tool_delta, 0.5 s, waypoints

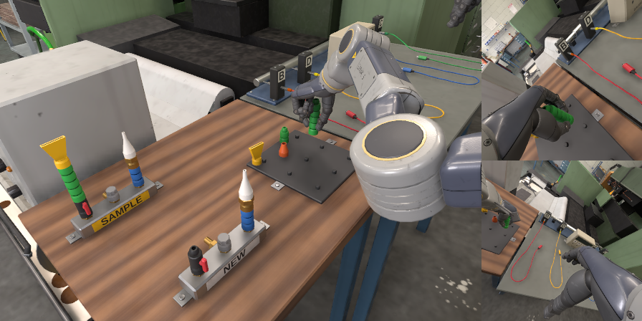R 469 209 690, 0 100 0, -56 0 83, 96, tips 15 -12 123, 21 106 124, 4 106 125, -13 107 122, -28 104 102. L 152 411 690, 0 100 0, 56 0 -83, 13, tips 15 -32 124, 24 -60 125, 6 -60 125, -10 -40 60, -21 -40 54. Base. Camera 1369, -3 60 80, 100 5 0

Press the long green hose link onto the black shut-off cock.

R501500500500500500500 L414535431500500497487t502476491i498514495m500512494r500499497l500500498 B500500500
